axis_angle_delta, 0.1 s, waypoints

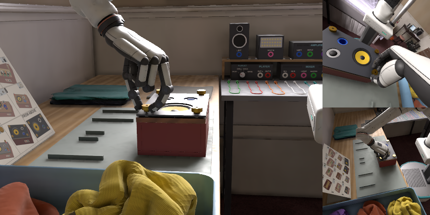R 573 106 137, 1 1 -100, -100 9 0, 22, tips 21 45 176, 34 88 178, 8 88 177, -15 61 79, -31 59 72. Base. Camera 258 999 347, 29 -93 -23, -96 -29 -2

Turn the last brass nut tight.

position: 0.0 0.1 0.0; rotation: -0.01 0.00 1.00 25.7; gripper: 2.2; thumb: 0.0 0.0 -0.1; index: 0.0 -0.1 0.0; middle: 0.0 -0.1 0.0; ring: 0.0 0.0 0.0; little: 0.1 0.0 0.0
base: 0.0 0.1 0.0
